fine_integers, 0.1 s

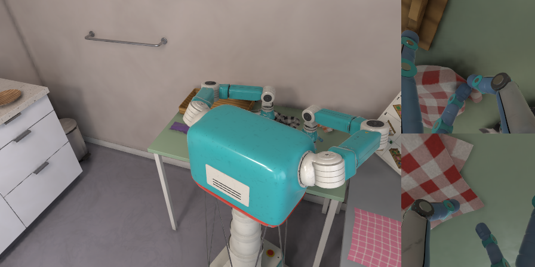R 438 -59 48, 0 -1 -100, -36 -93 1, 32, tips 0 -23 123, 96 0 109, 0 23 123, -96 0 109. L 463 184 55, -1 -1 -100, -3 100 -1, 0, tips 0 8 121, 76 0 122, 0 -3 118, -75 0 122. Base. Camera -696 -468 1095, 55 55 -62, 65 -75 -9
43805,-5868,4843,30816,-5755,-48,3218,0,-2270,12292,9582,0,10876,0,2288,12329,-9576,0,10874,46280,18371,5519,461,-31359,80,0,0,786,12103,7594,0,12185,0,-330,11807,-7524,0,12211,0,0,0

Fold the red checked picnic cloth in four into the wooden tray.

44430,-5284,3055,30734,-6209,-44,3219,0,-2303,12361,9610,0,10852,0,2334,12341,-9604,0,10849,46289,18366,5524,456,-31357,84,0,0,-1945,9763,7561,0,12200,0,2799,8583,-7490,0,12226,-1,0,-1
